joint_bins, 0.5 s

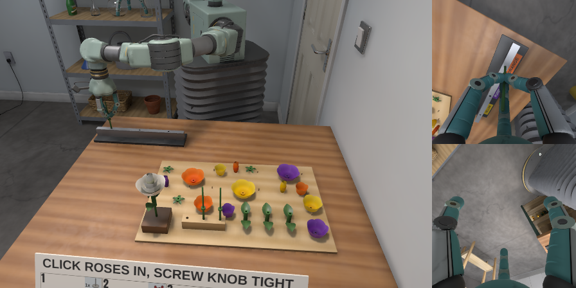R joints -1 136 8 108 -74 97 79, 348 -400 343, 0 0 -100, 0 100 0, 142, tips 0 -82 147, 71 41 147, -71 41 147. L joints 99 40 -102 91 -118 101 -41, 550 245 109, 3 4 -100, 50 -87 -1, 0, tips 0 8 146, 6 -3 147, -8 -4 146. Torso joints 312. Base. Camera 492 1307 672, -28 -76 -58, -94 34 0

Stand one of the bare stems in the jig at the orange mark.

128 128 128 128 128 128 128 255 128 128 128 128 128 128 128 128 128 128 128 128 128 128 128 128 19 128 140 131 141 120 133 115 120 133 128 128 128 128
